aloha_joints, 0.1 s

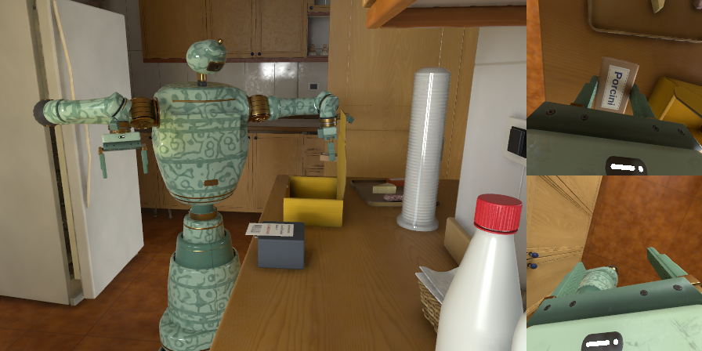R joints 130 86 -113 138 -127 99 -158, 384 -338 151, 34 1 -94, 1 -100 -1, 110. L joints 120 89 -105 125 129 -121 -43, 362 432 133, 5 12 -99, 87 -49 -2, 55. Torso joints 322. Base. Camera 1652 -420 451, -89 38 -25, 40 92 0
[2.091, 1.546, -1.826, 2.174, 2.249, -2.107, -0.745, 0.50, 2.276, 1.495, -1.971, 2.416, -2.211, 1.725, -2.749, 1.00, 0.322, 0.000, 0.000, 0.000]

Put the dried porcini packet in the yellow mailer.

[2.195, 1.430, -1.905, 2.258, 2.330, -2.089, -0.575, 0.48, 2.175, 1.498, -1.875, 2.415, -2.220, 1.728, -2.752, 1.00, 0.324, 0.000, 0.000, 0.000]
